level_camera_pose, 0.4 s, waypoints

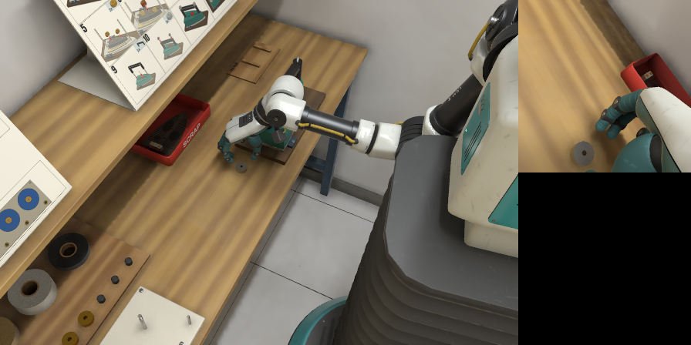R -35 982 810, 1 100 0, -100 1 -2, 43, tips 14 18 125, 24 76 125, 6 76 126, -10 40 66, -21 39 59. Base. Camera 1035, 1 79 61, 100 -1 0
R491746452501600500400501498043t500500500i500500500m500500500r500500500l500500500 B500500500

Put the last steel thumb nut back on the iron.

R491755452500600500400500494043i500499500
